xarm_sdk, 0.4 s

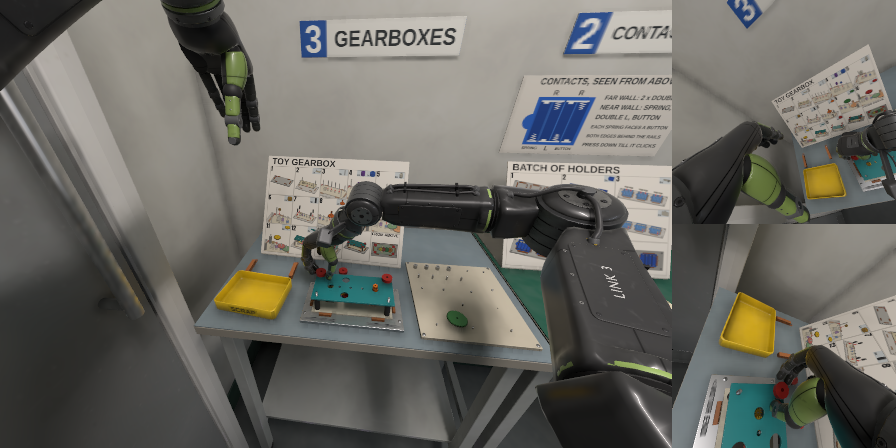R 524 -197 59, -2 -2 -100, 86 50 -3, 29, tips 15 25 124, 24 69 125, 7 69 125, -10 41 61, -21 39 56. L 516 -80 387, -1 0 -100, -94 33 1, 96, tips 15 12 123, 21 -106 124, 4 -106 125, -13 -107 122, -28 -104 102. Base. Camera 104 -41 444, 79 -37 -50, -42 -91 0
right.set_servo_cartesian([523.6, -197.3, 59.1, -178.3, 0.3, 120.1])
right.set_gripper_position(259)
right.move_thumb(15.5, 24.7, 124.4)
right.move_index(23.7, 68.9, 125.2)
right.move_middle(6.8, 68.9, 124.9)
right.move_ring(-9.9, 40.5, 61.0)
right.move_little(-21.2, 39.1, 55.6)
left.set_servo_cartesian([515.7, -80.0, 387.3, 179.6, 0.1, -109.6])
left.set_gripper_position(850)
left.move_thumb(15.1, 12.0, 123.1)
left.move_index(21.1, -105.6, 124.2)
left.move_middle(4.0, -106.2, 125.3)
left.move_ring(-12.5, -106.9, 121.5)
left.move_little(-28.1, -104.4, 102.2)
base.move(0.0, 0.0, 0.0)

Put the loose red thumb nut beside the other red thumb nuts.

right.set_servo_cartesian([524.7, -197.3, 60.6, -179.3, 1.3, 76.5])
right.set_gripper_position(260)
right.move_thumb(15.6, 24.3, 124.5)
right.move_index(23.6, 69.0, 125.2)
right.move_middle(6.8, 69.6, 125.0)
right.move_ring(-9.9, 40.5, 63.1)
right.move_little(-21.3, 39.1, 58.2)
left.set_servo_cartesian([515.5, -79.9, 387.8, 179.6, 0.0, -109.6])
